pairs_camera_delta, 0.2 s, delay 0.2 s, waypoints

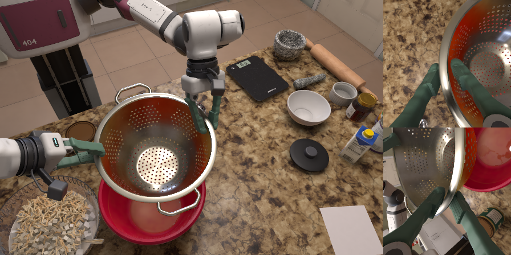R -201 53 602, 58 2 81, -68 57 47, 9. L 34 -6 662, 8 89 44, -84 30 -45, 14. Camera 833, 3 -59 -81

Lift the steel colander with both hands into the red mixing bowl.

R: position x=-20 y=+61 z=+38 rotation rx=-0.8 ry=-1.0 rz=+2.6 grip=-9 | L: position x=-16 y=+72 z=+40 rotation rx=-1.3 ry=+0.6 rz=+2.0 grip=-13
